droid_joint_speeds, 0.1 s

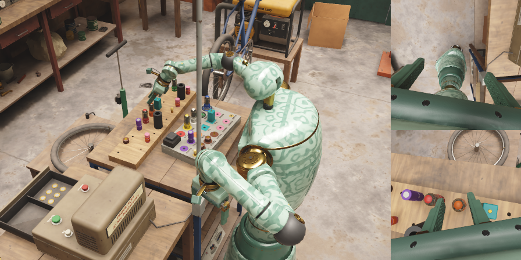R joints 101 42 -106 67 -102 55 -3, 692 -308 137, 52 15 -84, 26 -97 -1, 41. L joints 84 126 -37 131 -118 153 -163, 152 452 334, 0 -1 -100, 90 -43 0, 110. Torso joints 347. Base. Camera -83 1302 1390, 24 -73 -64, -95 -31 0

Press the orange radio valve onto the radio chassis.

[-0.02, -0.01, 0.00, -0.01, 0.00, -0.02, 0.01, 0.63, 0.00, 0.00, 0.00, 0.00, 0.00, 0.00, 0.00, 0.00, 0.000, 0.000, 0.000, 0.00]
